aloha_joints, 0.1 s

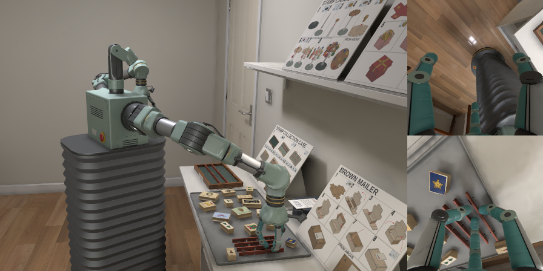R joints 47 95 -79 65 -92 74 -61, 233 -752 852, 0 0 -100, -100 -9 0, 18, tips 0 -17 146, 15 8 146, -15 8 146. L joints 110 73 -78 133 -115 137 -27, 303 329 1114, 0 0 -100, 76 -65 0, 142, tips 0 82 147, 71 -41 147, -71 -41 147. Torso joints 376. Base. Camera -599 -1502 1507, 57 78 -25, 81 -58 2
[1.923, 1.268, -1.363, 2.321, -2.015, 2.398, -0.474, 1.00, 0.000, 0.082, 0.147, 0.071, -0.041, 0.147, -0.071, -0.041, 0.147, 0.813, 1.664, -1.377, 1.127, -1.607, 1.296, -1.062, 0.13, 0.000, -0.017, 0.146, 0.015, 0.008, 0.146, -0.015, 0.008, 0.146, 0.376, 0.000, 0.000, 0.000]

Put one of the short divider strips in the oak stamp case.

[1.923, 1.268, -1.363, 2.321, -2.015, 2.398, -0.474, 1.00, 0.000, 0.082, 0.147, 0.071, -0.041, 0.147, -0.071, -0.041, 0.147, 0.801, 1.646, -1.397, 1.110, -1.578, 1.259, -1.061, 0.13, 0.000, -0.017, 0.146, 0.015, 0.008, 0.146, -0.015, 0.008, 0.146, 0.376, 0.000, 0.000, 0.000]
